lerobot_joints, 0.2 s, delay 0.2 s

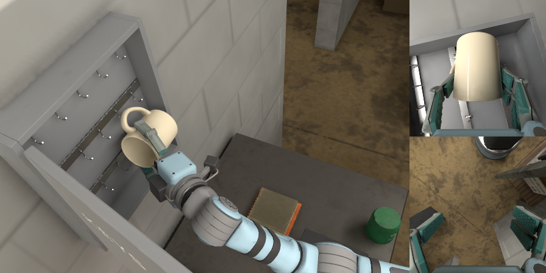R joints 70 0 46 0 -115 0, 553 -211 1003, 0 0 -100, 0 100 0, 120. L joints 94 60 43 43 -62 46, 486 719 1402, 93 37 -8, -15 17 -97, 77. Torso joints 366. Camera 8 651 1951, 63 -7 -77, -27 -95 -14
{"right_j1.pos": 69.6, "right_j2.pos": 0.0, "right_j3.pos": 45.6, "right_j4.pos": -0.1, "right_j5.pos": -115.3, "right_j6.pos": 0.0, "right_grip.pos": 100, "left_j1.pos": 94.3, "left_j2.pos": 59.9, "left_j3.pos": 43.2, "left_j4.pos": 43.5, "left_j5.pos": -62.2, "left_j6.pos": 45.6, "left_grip.pos": 64, "t1.pos": 365.7}

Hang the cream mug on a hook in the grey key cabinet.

{"right_j1.pos": 69.6, "right_j2.pos": 0.0, "right_j3.pos": 45.8, "right_j4.pos": 0.0, "right_j5.pos": -115.4, "right_j6.pos": -0.1, "right_grip.pos": 100, "left_j1.pos": 99.7, "left_j2.pos": 58.0, "left_j3.pos": 34.1, "left_j4.pos": 41.4, "left_j5.pos": -58.4, "left_j6.pos": 39.8, "left_grip.pos": 56, "t1.pos": 365.7}
